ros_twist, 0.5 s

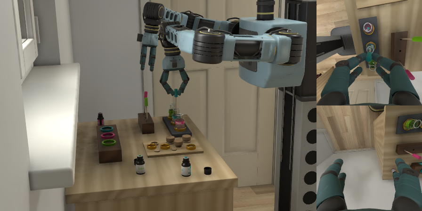R 467 -233 202, 17 -2 -99, 9 100 0, 112, tips 19 -66 131, 19 66 131, -19 66 131, -19 -66 131. L 391 -2 139, -5 5 -100, 99 -13 -5, 6, tips 19 11 131, 19 -12 132, -19 -24 131, -19 24 131. Base. Camera 684 1573 522, -14 -95 -26, -99 15 -3

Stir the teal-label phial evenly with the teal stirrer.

right_twist: {linear: {x: 0.000, y: 0.002, z: 0.001}, angular: {x: 0.00, y: 0.00, z: 0.00}}
right_gripper: {position: 0.112}
right_thumb: {thumb_x: 0.000, thumb_y: 0.000, thumb_z: 0.000}
right_index: {index_x: 0.000, index_y: 0.000, index_z: 0.000}
right_middle: {middle_x: 0.000, middle_y: 0.000, middle_z: 0.000}
right_ring: {ring_x: 0.000, ring_y: 0.000, ring_z: 0.000}
left_twist: {linear: {x: 0.006, y: -0.002, z: 0.001}, angular: {x: -0.14, y: -0.18, z: 0.00}}
left_gripper: {position: 0.000}
left_thumb: {thumb_x: 0.000, thumb_y: 0.000, thumb_z: 0.000}
left_index: {index_x: 0.000, index_y: 0.000, index_z: 0.000}
left_middle: {middle_x: 0.000, middle_y: 0.000, middle_z: 0.000}
left_ring: {ring_x: 0.000, ring_y: 0.000, ring_z: 0.000}
cmd_vel: {linear: {x: 0.000, y: 0.000}, angular: {z: 0.000}}
